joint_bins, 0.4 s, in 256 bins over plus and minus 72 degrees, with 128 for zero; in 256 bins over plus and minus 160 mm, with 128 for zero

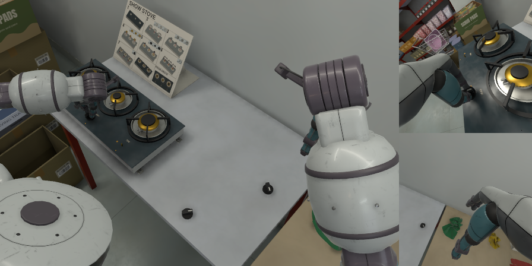R joints 136 36 -51 95 72 -115 48, 717 -171 582, 0 0 -100, 100 0 0, 119, tips 21 -14 152, 30 130 154, 6 130 155. L joints 118 97 -91 123 59 -111 128, 458 648 115, -1 2 -100, 28 -96 -2, 2, tips 21 -40 153, 25 -68 155, 9 -55 79. Torso joints 366. Base. Camera 188 -366 1183, 40 48 -78, 77 -63 1

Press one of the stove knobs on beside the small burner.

128 128 128 128 128 128 128 255 128 128 128 128 128 128 128 128 128 126 128 127 128 127 131 129 0 128 128 128 128 128 128 128 128 128 128 128 128 128
